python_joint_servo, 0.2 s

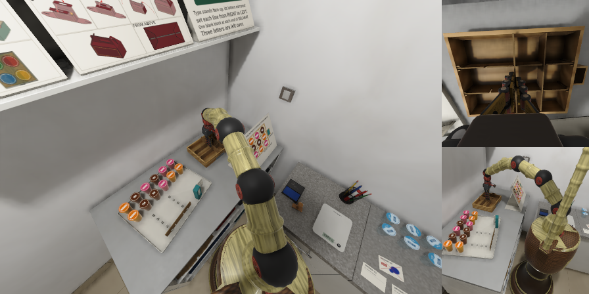R joints 0 53 18 51 0 57 -28, 818 2 895, 1 0 -100, 46 -89 0, 2. Torso joints 259. Base. Camera 56 167 1748, 62 -21 -76, -32 -95 0
arm.servo_j([0.001, 0.924, 0.313, 0.885, 0.007, 1.001, -0.487])
arm.gripper.move(0.002)
torso.move(0.259)
base.move(0.000, 0.000, 0.000)

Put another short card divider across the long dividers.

arm.servo_j([-0.004, 0.955, 0.310, 0.865, -0.008, 1.000, -0.482])
arm.gripper.move(0.000)
